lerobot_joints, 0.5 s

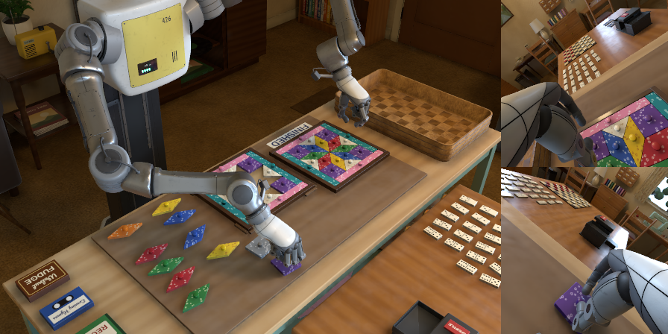R joints 52 31 -56 75 36 -54 47, 800 -129 29, 3 9 -100, 98 17 4, 4, tips 17 36 122, 18 66 124, 7 47 80, -11 43 71. L joints 101 78 -122 104 -118 33 -109, 616 369 141, 0 0 -100, -100 -9 0, 11, tips 17 -32 122, 18 -70 124, 7 -47 80, -11 -44 71. Torso joints 709. Base. Camera 1460 -905 1092, -57 56 -60, 70 71 0
{"right_j1.pos": 52.3, "right_j2.pos": 31.0, "right_j3.pos": -55.7, "right_j4.pos": 75.0, "right_j5.pos": 35.6, "right_j6.pos": -53.7, "right_j7.pos": 47.1, "right_grip.pos": 4, "right_thumb_x.pos": 17.3, "right_thumb_y.pos": 36.1, "right_thumb_z.pos": 122.3, "right_index_x.pos": 18.5, "right_index_y.pos": 65.6, "right_index_z.pos": 123.9, "right_middle_x.pos": 7.1, "right_middle_y.pos": 46.9, "right_middle_z.pos": 79.8, "right_ring_x.pos": -10.9, "right_ring_y.pos": 43.4, "right_ring_z.pos": 71.1, "left_j1.pos": 101.4, "left_j2.pos": 78.3, "left_j3.pos": -122.3, "left_j4.pos": 103.8, "left_j5.pos": -117.6, "left_j6.pos": 33.3, "left_j7.pos": -109.2, "left_grip.pos": 10, "left_thumb_x.pos": 16.6, "left_thumb_y.pos": -31.8, "left_thumb_z.pos": 122.4, "left_index_x.pos": 17.9, "left_index_y.pos": -70.0, "left_index_z.pos": 124.0, "left_middle_x.pos": 6.9, "left_middle_y.pos": -47.1, "left_middle_z.pos": 79.9, "left_ring_x.pos": -11.1, "left_ring_y.pos": -43.7, "left_ring_z.pos": 70.9, "t1.pos": 709.1, "forward.pos": 0.0, "left.pos": 0.0, "turn_left.pos": 0.0}

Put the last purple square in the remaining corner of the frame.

{"right_j1.pos": 52.1, "right_j2.pos": 30.7, "right_j3.pos": -55.8, "right_j4.pos": 74.6, "right_j5.pos": 35.3, "right_j6.pos": -53.3, "right_j7.pos": 47.1, "right_grip.pos": 0, "right_thumb_x.pos": 17.7, "right_thumb_y.pos": 40.3, "right_thumb_z.pos": 121.6, "right_index_x.pos": 19.1, "right_index_y.pos": 60.5, "right_index_z.pos": 122.9, "right_middle_x.pos": 7.1, "right_middle_y.pos": 46.9, "right_middle_z.pos": 77.3, "right_ring_x.pos": -10.9, "right_ring_y.pos": 43.4, "right_ring_z.pos": 68.6, "left_j1.pos": 101.3, "left_j2.pos": 78.2, "left_j3.pos": -122.4, "left_j4.pos": 103.8, "left_j5.pos": -117.6, "left_j6.pos": 33.3, "left_j7.pos": -109.3, "left_grip.pos": 11, "left_thumb_x.pos": 16.9, "left_thumb_y.pos": -31.9, "left_thumb_z.pos": 122.4, "left_index_x.pos": 17.9, "left_index_y.pos": -69.6, "left_index_z.pos": 123.9, "left_middle_x.pos": 6.9, "left_middle_y.pos": -47.4, "left_middle_z.pos": 79.6, "left_ring_x.pos": -11.0, "left_ring_y.pos": -43.9, "left_ring_z.pos": 70.5, "t1.pos": 709.0, "forward.pos": 0.0, "left.pos": -0.1, "turn_left.pos": 0.0}
